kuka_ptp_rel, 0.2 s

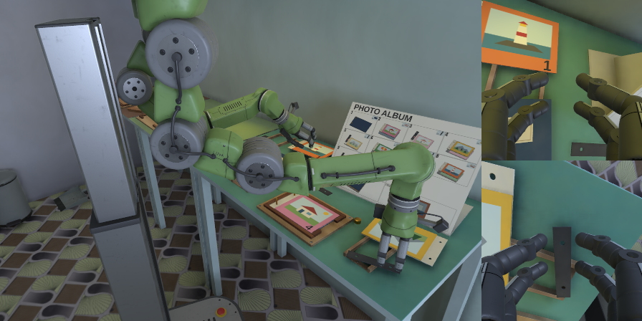R joints 21 -11 66 41 140 118 -102, 488 -355 44, 0 0 -100, -75 -66 0, 30, tips 18 -23 146, 18 23 147, -18 23 147, -18 -25 147. L joints 0 -38 64 76 161 69 -80, 563 196 111, 68 0 -73, 35 -87 33, 29, tips 18 23 146, 18 -22 146, -18 -23 146, -18 23 146. Torso joints 787. Base. Camera -2 -791 611, 25 85 -46, 95 -31 -5

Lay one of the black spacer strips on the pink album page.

R: PTP_REL {A1 -0.99, A2 -3.98, A3 2.20, A4 2.48, A5 -0.61, A6 1.08, A7 0.38}
R: GRIP(29.7)
L: PTP_REL {A1 0.00, A2 0.05, A3 -0.01, A4 -0.05, A5 0.00, A6 0.00, A7 0.00}
L: GRIP(29.3)
